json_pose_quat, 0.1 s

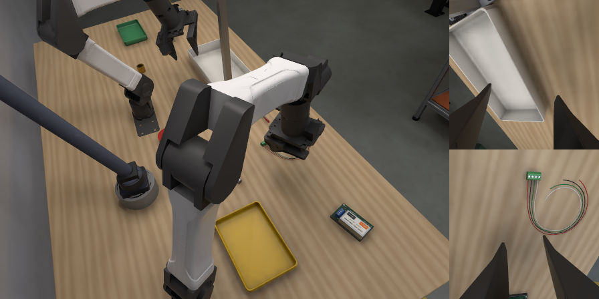R 365 -50 941, 13 8 -99, 82 55 15, 44. L 243 364 978, 37 10 -92, -82 50 -28, 75. Camera 128 -466 1497, 15 62 -77, 94 -33 -8
{"right": {"position": [0.365, -0.050, 0.941], "rotation": [0.041, 0.468, 0.880, 0.065], "gripper": 0.044}, "left": {"position": [0.243, 0.364, 0.978], "rotation": [0.189, -0.500, 0.844, -0.051], "gripper": 0.075}}

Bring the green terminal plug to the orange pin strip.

{"right": {"position": [0.368, -0.007, 0.927], "rotation": [0.020, 0.562, 0.825, 0.047]}}
